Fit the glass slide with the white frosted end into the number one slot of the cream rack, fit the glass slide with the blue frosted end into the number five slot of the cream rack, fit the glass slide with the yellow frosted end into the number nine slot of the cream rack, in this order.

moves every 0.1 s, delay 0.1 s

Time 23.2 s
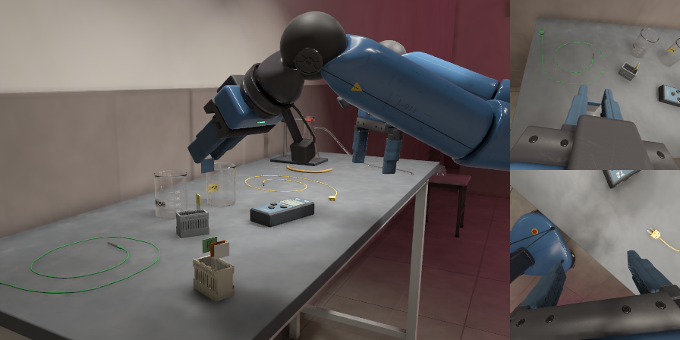C511 R564548503492600503458494591094e640511471 L480527417440561552565500576025e590518389

L505520487500508500500
L502525494500504499500
L501525499
L500521500
L500514500
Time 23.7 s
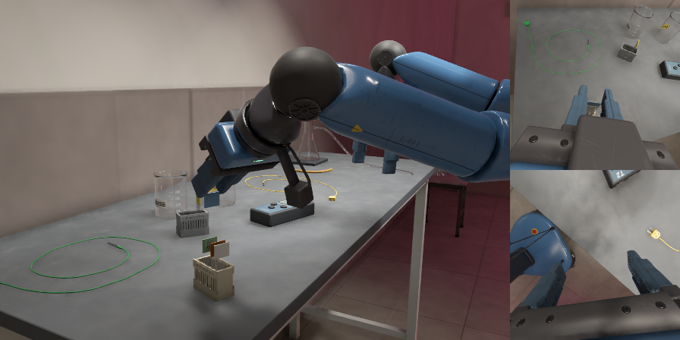C511 R564548503492600503458494591094e640511471 L483538409450561561578500563025e589518389

L500506500
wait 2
L501499500500500500497
L501500500500500500497
L501502500500500500497
L501504500500500500497
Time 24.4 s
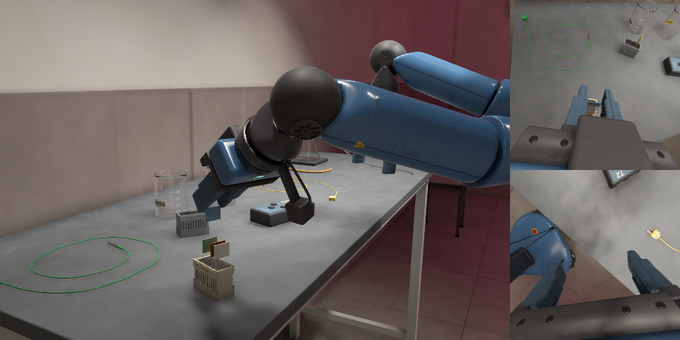C511 R564548503492600503458494590094e640511471 L483542409450561561577500563025e590518389

L501505500500500500497
L500506500
L500506500500500500497
L500505500500500500497
L500505500500500500497
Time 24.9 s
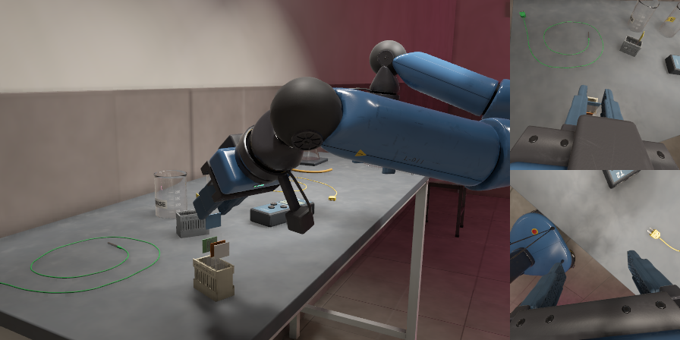C511 R564548503492600503458494591094e640511471 L483545409450561561577500563025e590518389

L500505500500500500497
L501506500
L501506499
L500505499
L500505500
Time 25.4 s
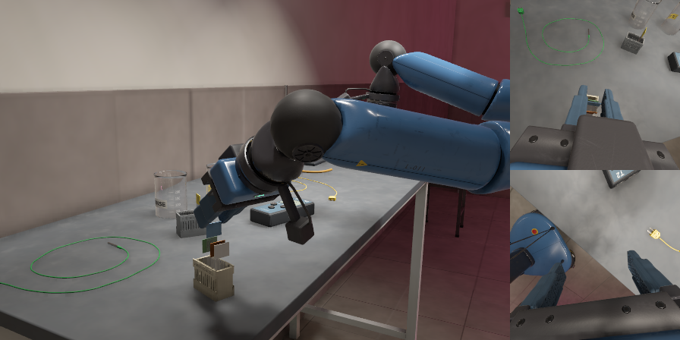C511 R564548503492600503458494591094e640511471 L483548409450561561577500563025e591518389

L500505500
L500506500
L500505500
L500505500
L501506500
